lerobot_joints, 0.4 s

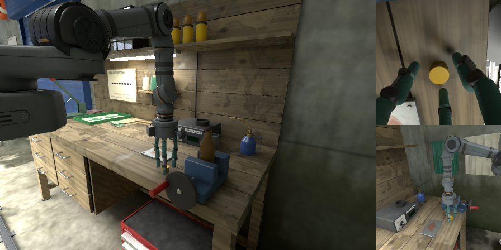R joints 47 -55 62 115 -1 3 -120, 482 -74 24, 0 0 -100, -81 -59 0, 60. Torso joints 919. Camera -10 -514 372, 80 54 -25, 57 -82 3
{"j1.pos": 47.5, "j2.pos": -55.0, "j3.pos": 61.9, "j4.pos": 115.1, "j5.pos": -0.6, "j6.pos": 3.2, "j7.pos": -119.6, "grip.pos": 47, "t1.pos": 918.9}

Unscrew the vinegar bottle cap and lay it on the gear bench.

{"j1.pos": 51.1, "j2.pos": -59.5, "j3.pos": 48.7, "j4.pos": 118.0, "j5.pos": -3.8, "j6.pos": 15.2, "j7.pos": -121.6, "grip.pos": 47, "t1.pos": 918.7}
